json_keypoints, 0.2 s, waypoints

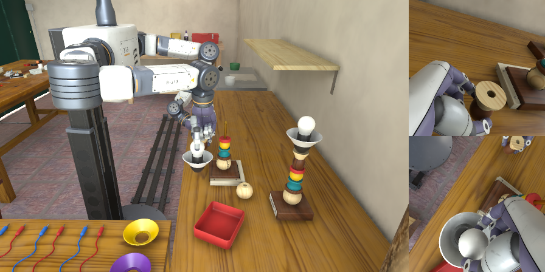R 453 -310 194, 6 -50 -87, -8 86 -50, 25, tips 15 19 124, 15 73 126, 7 45 63, -10 42 56, -22 41 52. L 426 -16 46, 26 -78 -57, -95 -31 0, 17, tips 16 -24 124, 16 -68 125, 7 -45 63, -10 -43 56, -22 -41 51. Base. Camera 576 -1015 588, -13 89 -45, 99 15 1
{"right": {"points": [446.3, -249.9, 297.5, 454.8, -329.0, 204.9, 451.2, -290.5, 182.5], "thumb": [15.0, 19.2, 124.1], "index": [15.2, 73.2, 125.6], "middle": [6.6, 44.6, 63.2], "ring": [-10.4, 41.9, 56.3], "little": [-21.7, 41.1, 51.6]}, "left": {"points": [395.1, 77.2, 114.2, 408.3, -22.3, 45.8, 443.9, -10.6, 45.9], "thumb": [15.5, -24.1, 124.1], "index": [15.5, -68.1, 125.1], "middle": [6.7, -45.0, 62.8], "ring": [-10.1, -43.1, 55.9], "little": [-21.8, -41.5, 50.9]}, "base": [0.0, 0.0, 0.000]}

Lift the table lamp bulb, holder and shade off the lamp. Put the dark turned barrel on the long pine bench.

{"right": {"points": [453.4, -255.6, 263.7, 449.1, -328.6, 167.3, 451.0, -302.9, 152.4], "thumb": [15.7, 33.1, 121.4], "index": [17.0, 58.2, 122.5], "middle": [6.6, 44.6, 63.1], "ring": [-10.1, 41.8, 56.6], "little": [-21.0, 40.6, 52.1]}, "left": {"points": [394.5, 76.8, 95.5, 414.7, -20.2, 26.8, 436.2, -13.1, 26.9], "thumb": [17.0, -37.9, 121.1], "index": [16.9, -55.0, 121.3], "middle": [6.7, -45.0, 62.7], "ring": [-10.2, -43.3, 55.6], "little": [-21.1, -40.6, 51.5]}, "base": [0.0, -0.1, 0.000]}
